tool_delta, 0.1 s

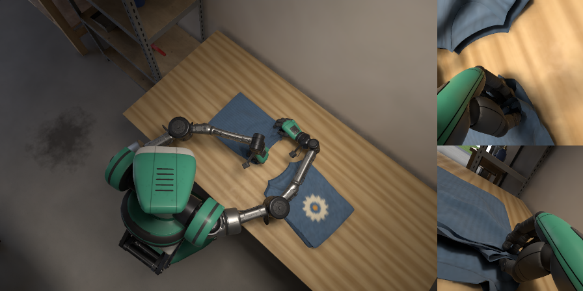R 302 1241 492, -37 87 33, -47 -48 74, 12, tips 15 33 124, 21 60 125, 4 60 125, -13 60 122, -28 62 109. L 165 1234 348, -36 88 32, -79 -47 40, 12, tips 15 -33 124, 21 -60 125, 4 -60 125, -13 -60 122, -28 -62 109. Base. Camera 2077, 0 95 31, 100 0 0

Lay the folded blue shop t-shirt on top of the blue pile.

R499499499501500500507t500497500i500504500m500503500r500503500l500504500 L500499498501500500505t500502500i500497500m500498500r500496500l500497500 B500500500
